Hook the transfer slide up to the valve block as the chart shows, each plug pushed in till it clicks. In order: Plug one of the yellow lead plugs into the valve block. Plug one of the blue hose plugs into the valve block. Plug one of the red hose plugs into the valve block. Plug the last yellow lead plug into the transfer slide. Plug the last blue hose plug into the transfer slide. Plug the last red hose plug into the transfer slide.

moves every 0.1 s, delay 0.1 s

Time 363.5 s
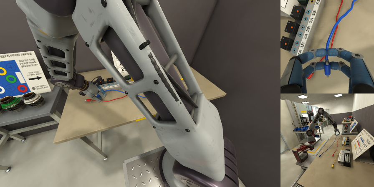C546 R438609352526586544562520424000t518492629i518507628m482512627r482488628e481489290 E483546

R502495514512491488500
R502496514512491488500
R502496514512490488500
R502497514512490489500
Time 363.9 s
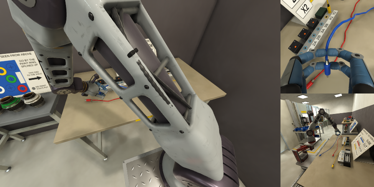C546 R439607359533572561575520437000t518492629i518506627m482512627r482488628e476492290 E483546

R503497514512490489500
R503497514513490489500
R502497515513490489500i500471477
R502497515512490489500t501521484
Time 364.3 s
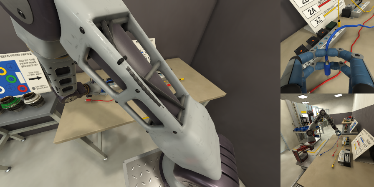C546 R441605366532554578587516453000t518492629i518506627m482512627r482488628e472496290 E483546

R503497516512490490500r500531477
R503498517513489491500
R504498518513488491500
R504499520513488491500r500531476
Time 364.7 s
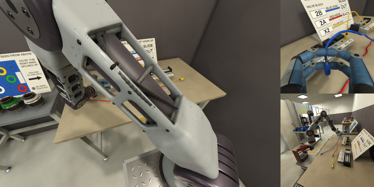C546 R441603372527537589594510467000t519494629i518504627m482512627r482487628e469500293 E483546

R504499523513488492500i500472477m500471479
R505500526512488493500
R504502530512488495500
R503505533511490497500
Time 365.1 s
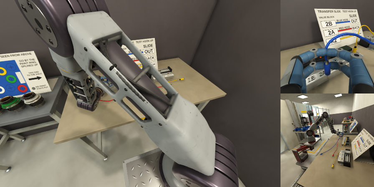C546 R443602382514517598599503485000t519494629i518505627m482512627r482487628e468505301 E483546

R502507530507494499500
R501505523
R500502513
hold
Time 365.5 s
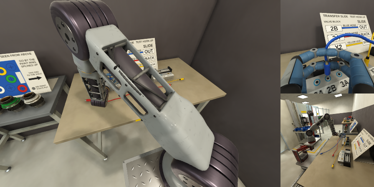C546 R444604396503504600600500497000t519494629i518505627m482511627r482487628e469513311 E483546

hold
R500501500
hold
R500500500
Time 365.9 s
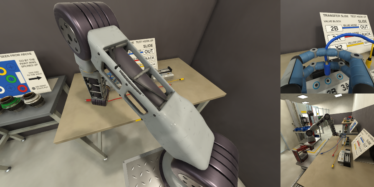C546 R444604397503504600600500497000t519494629i518505627m482511627r482487628e470513312 E483546

hold
R500502500501500500500
R500505500502500500500
R500507500503500501500
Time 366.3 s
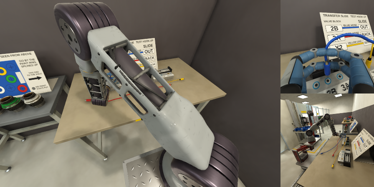C546 R444604397503504600600500497000t519494629i518505627m482511627r482487628e469513312 E483546

R500507500503500501500
R500507500502500501500
R500506500
R500506500501500500500
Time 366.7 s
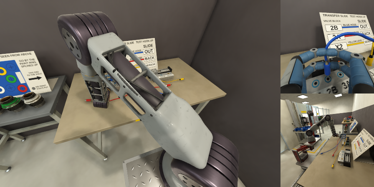C546 R444607397503499600600502497000t519494629i518505627m482511627r482487628e468518314 E483546

R500506500
R500504500
R500503500
R500503500
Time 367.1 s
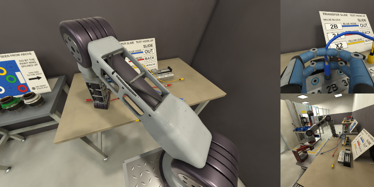C546 R444609397503499600600502497000t519494629i518505627m482511627r482487628e467520315 E483546

hold
Rr500532476
hold
hold
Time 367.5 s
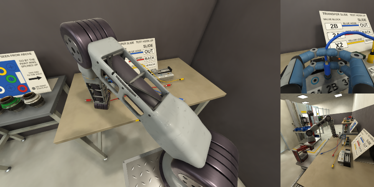C546 R444610397503499600600502497000t519494628i518505627m482511627r482487629e466520315 E483546

R501502500499500501500
R501504500499500503500
R501506500
R500508500
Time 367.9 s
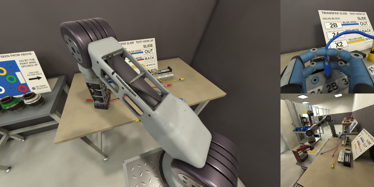C546 R444610397503499600600505497000t519494628i518505627m482511627r482487629e466520315 E483546

R500508499m500471478
R500509499
R500511500
R500512500
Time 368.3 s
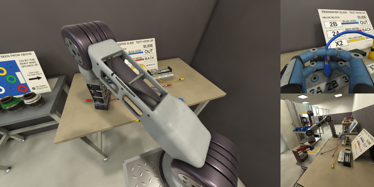C546 R444612397503499600600505497000t519494629i518505627m482511627r482487629e466522316 E483546

hold
R500508499
hold
hold
R500505500
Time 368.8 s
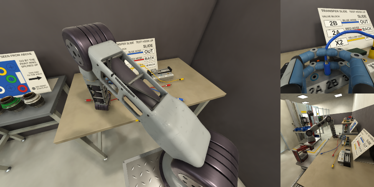C546 R444613397503499600600505497000t519494629i518505627m482511627r482487629e465523316 E483546

R500502500
R500500500
R500498500
R500498500
